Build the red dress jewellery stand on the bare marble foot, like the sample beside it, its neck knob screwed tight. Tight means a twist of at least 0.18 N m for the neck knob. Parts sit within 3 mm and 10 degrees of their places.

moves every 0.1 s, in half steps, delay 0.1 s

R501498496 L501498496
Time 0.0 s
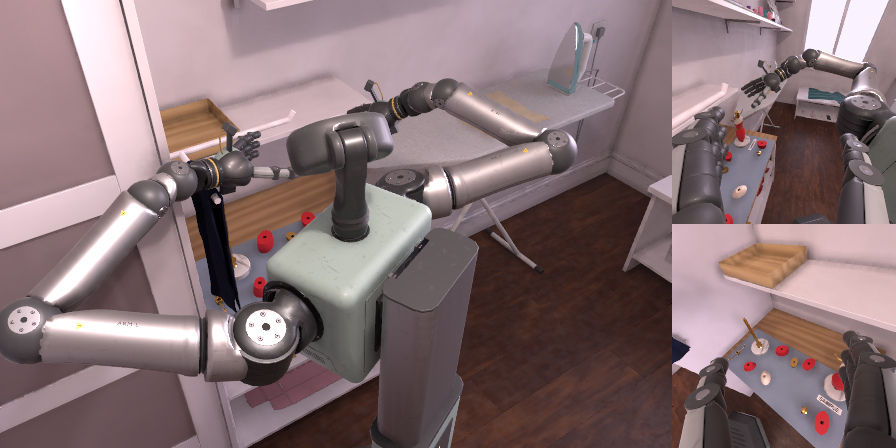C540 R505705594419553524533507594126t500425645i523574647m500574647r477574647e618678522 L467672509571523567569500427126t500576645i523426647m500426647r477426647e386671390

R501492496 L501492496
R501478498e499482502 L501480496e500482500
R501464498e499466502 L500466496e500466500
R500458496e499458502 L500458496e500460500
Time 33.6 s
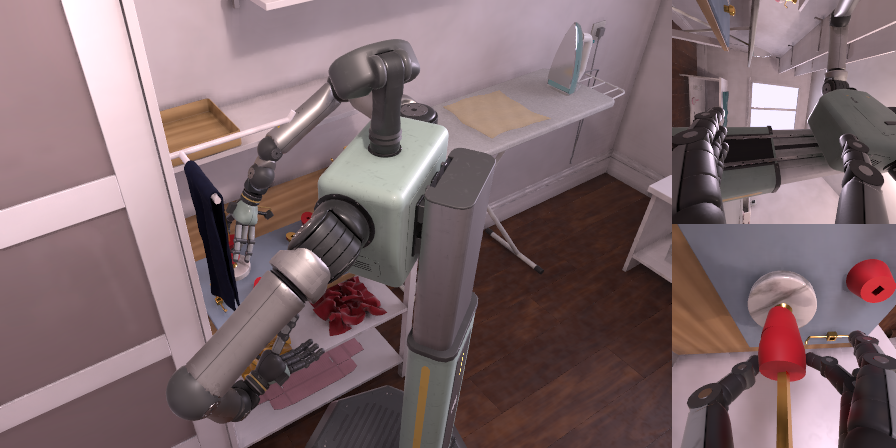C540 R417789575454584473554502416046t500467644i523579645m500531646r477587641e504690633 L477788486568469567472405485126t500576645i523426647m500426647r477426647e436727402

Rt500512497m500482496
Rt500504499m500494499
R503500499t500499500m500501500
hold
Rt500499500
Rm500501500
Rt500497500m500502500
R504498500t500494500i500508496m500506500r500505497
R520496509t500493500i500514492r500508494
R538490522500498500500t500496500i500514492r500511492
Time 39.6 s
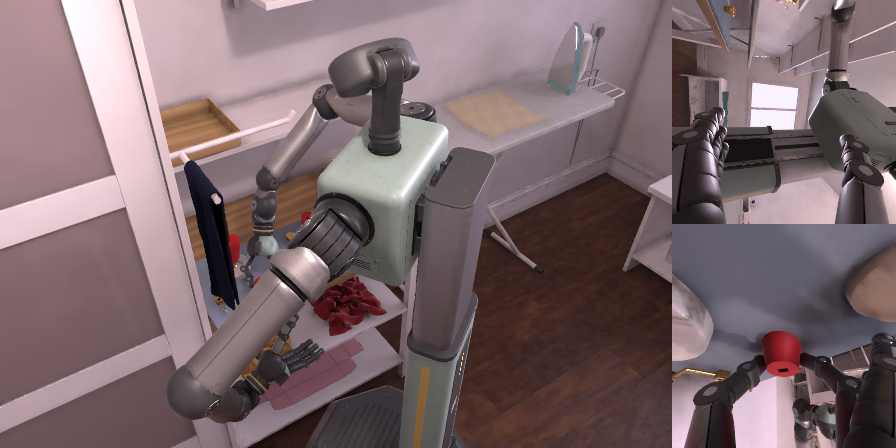C540 R441810554493584446599499487033t500473645i523596635m500524646r477594636e494700625 L477788486568469567472405485126t500576645i523426647m500426647r477426647e436727403

R502474501r500496503
Rm500476491r500497502
Ri500495503r500498501
hold
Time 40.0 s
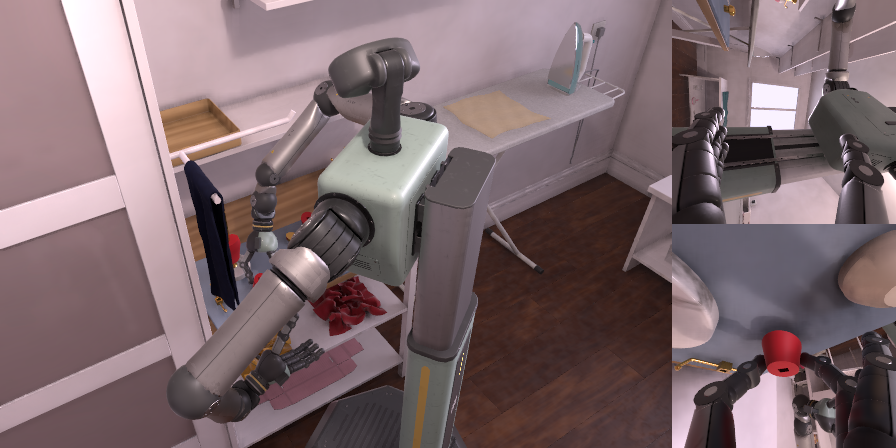C540 R440807554493584446599500487033t500473645i523589640m500524646r477589640e494697626 L477788486568469567472405485126t500576645i523426647m500426647r477426647e436727403

Ri500495503r500498501
R503484499i500496502r500497502
R501460498
R500434500500504500500
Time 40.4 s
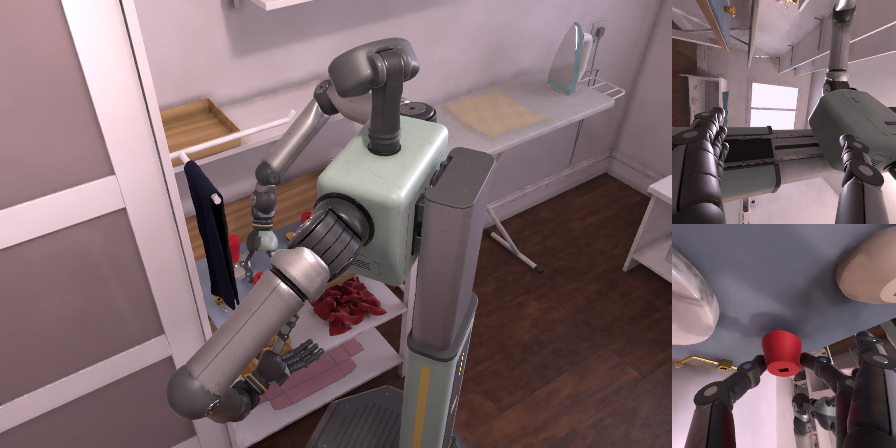C540 R441804554493584446599500487033t500473645i523584643m500524646r477586642e495697626 L477788486568469567472405485126t500576645i523426647m500426647r477426647e436727403

R501414503500510500500i500497501e522452522
R500404504500520500500r500501499e529446526
R500400504500528500500e538450526 Le502502501
R498400503498532499500i500497501r500500499e543456526
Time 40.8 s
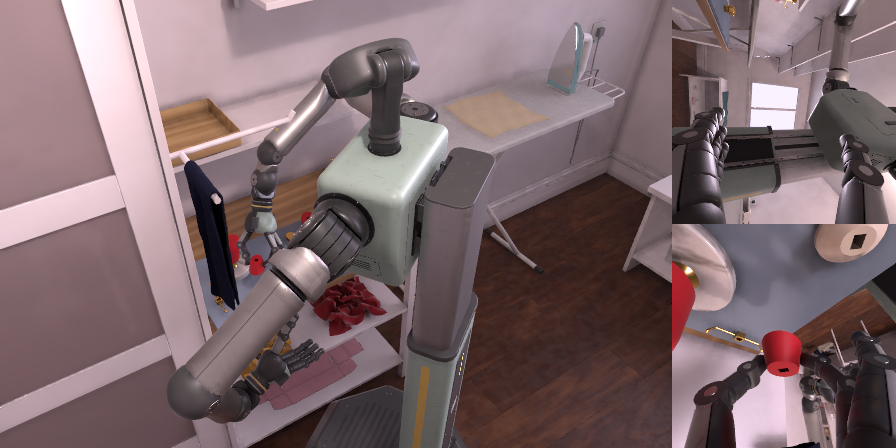C540 R440786554487584447597500476033t500473645i523580644m500524646r477585642e500687631 L477788486568469567472405485126t500576645i523426647m500426647r477426647e436727403

R494400506498534499500r500498501e539456520
R490400510500534500500r500496502
R486404513500534500500r500495502
R482410515498534499500
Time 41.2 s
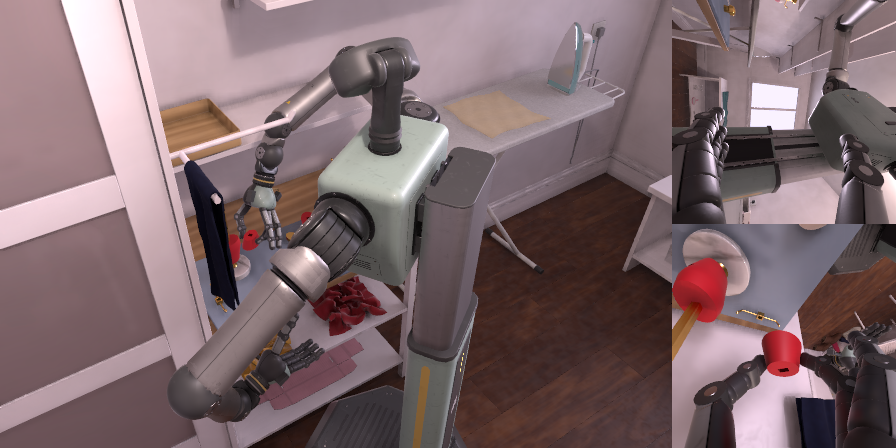C540 R438764556474584452588500452033t500473645i523578645m500524646r477583643e509676636 L477788486568469567472405485126t500576645i523426647m500426647r477426647e437727403

R476408523500534500500r500497501
R462420534501532498500e512456500
R446436547501530498500e498462492
R438460552500524500500e492482493
